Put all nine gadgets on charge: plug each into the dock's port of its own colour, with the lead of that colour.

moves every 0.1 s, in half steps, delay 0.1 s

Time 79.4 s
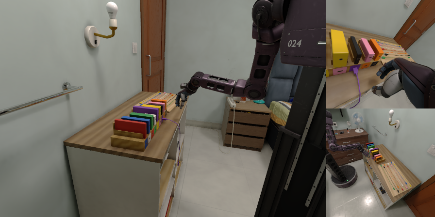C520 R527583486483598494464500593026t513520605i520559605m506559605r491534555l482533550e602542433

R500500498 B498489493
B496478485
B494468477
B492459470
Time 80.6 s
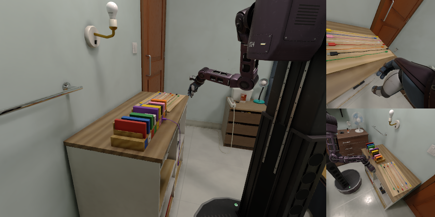C520 R554583549482598497485500599026t513520605i520559605m506559605r491534555l482533550e615542480

B498490493
hold
hold
hold
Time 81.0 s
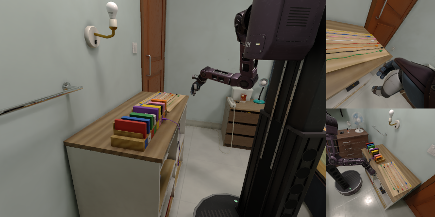C520 R559583556482598498488500599026t513520605i520559605m506559605r491534555l482533550e618542486

hold
hold
hold
hold
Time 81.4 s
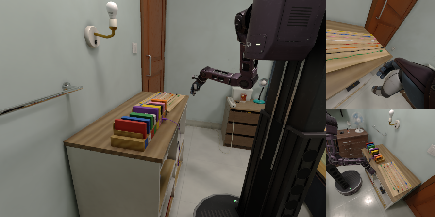C520 R558583556482598498488500599026t513520605i520559605m506559605r491534555l482533550e618542486

hold
hold
hold
R490500497500496500500
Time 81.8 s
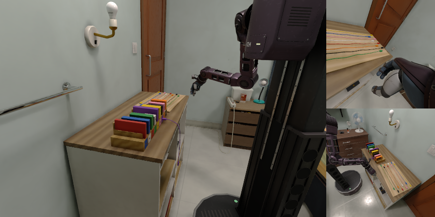C520 R558583556482598498488500599026t513520605i520559605m506559605r491534555l482533550e618542486

R463504490500486502500
R425508481498472502500e477496529
R389512469497458504500e467490546
R368514456498444504500e456484556
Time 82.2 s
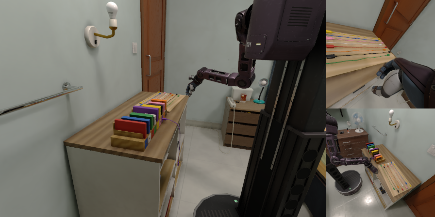C520 R547585553481598495473500596026t513520605i520559605m506559605r491534555l482533550e615542489

R362516444500436502500e449478563
R372518441502434500500e444470569
R389518445506434497500e442462571
R414518458509440495500e444456569
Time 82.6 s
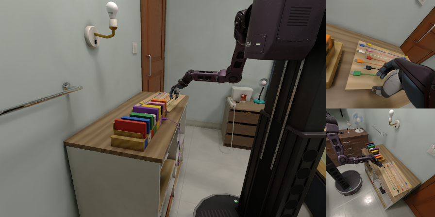C520 R519589542485598487433500574026t513520605i520559605m506559605r491534555l482533550e604537501

R443518479511448493500e449452563
R468516498513456492500e456450556
R486512514513468492500e465454547
R496506521513478492500e474462533
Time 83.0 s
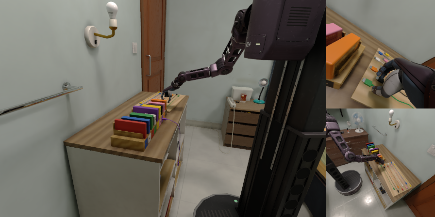C520 R508593539495600493411499545026t513520605i520559605m506559605r491534555l482533550e593528515

R500502518509486495500e483472522
R501500510506492497500
hold
hold
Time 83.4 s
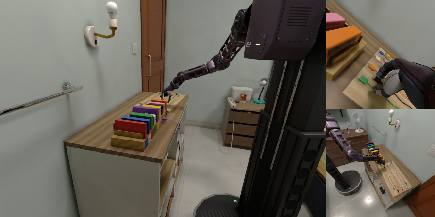C520 R508594543499600499407500536026t513520605i520559605m506559605r491534555l482533550e590522520

hold
R492530481494500501500t500501500i500499500m500499500
R482556466492498501500
R485548474494498501500
R495528489
